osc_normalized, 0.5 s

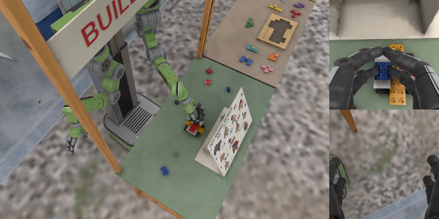R 158 -502 143, 20 -28 -94, -20 -95 24, 126, tips 18 -74 147, 18 74 147, -18 74 147, -18 -74 147. L 575 30 93, 66 3 -75, 5 -100 0, 0, tips 18 4 146, 18 -9 146, -18 -17 146, -18 17 146. Base. Camera 801 -612 1387, -29 39 -87, 80 60 0

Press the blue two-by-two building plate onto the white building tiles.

[0.000, 0.000, 0.000, 0.000, 0.000, 0.000, -1.00, 0.000, 0.000, 0.000, 0.000, 0.000, 0.000, 0.000, 0.000, 0.000, 0.000, 0.000, 0.000, 0.006, 0.020, -0.047, 0.001, 0.001, -0.014, 1.00, 0.000, 0.000, 0.000, 0.000, 0.000, 0.000, 0.000, 0.000, 0.000, 0.000, 0.000, 0.000, 0.000, 0.000, 0.000]
